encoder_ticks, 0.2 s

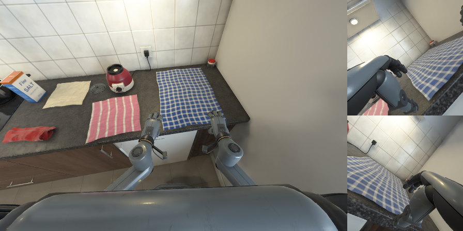R joints -30 33 -25 121 -59 -28 81, 454 -213 968, 59 -1 -81, 81 -2 59, 75, tips 17 1 124, 28 92 125, 6 93 125, -17 93 121. L joints -17 31 -45 119 -61 -37 77, 446 67 972, 59 -10 -80, -79 14 -60, 75, tips 16 -1 124, 28 -92 125, 6 -92 125, -17 -93 121. Torso joints 777. Base. Head -2 55. Camera 122 -3 1521, 57 -2 -82, -3 -100 0
1706,2423,1763,3426,1380,1724,2975,75,17,1,124,28,92,125,6,93,125,-17,93,121,1852,2395,1533,3399,1351,1622,2921,75,16,-1,124,28,-92,125,6,-92,125,-17,-93,121,777,0,0,2048,2026,2675

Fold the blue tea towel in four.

1698,2418,1841,3364,1325,1825,3061,75,17,2,124,27,93,125,6,92,125,-16,92,121,1854,2362,1520,3355,1292,1625,2959,75,16,-1,124,27,-93,125,6,-93,125,-16,-93,121,778,0,0,2048,2027,2675
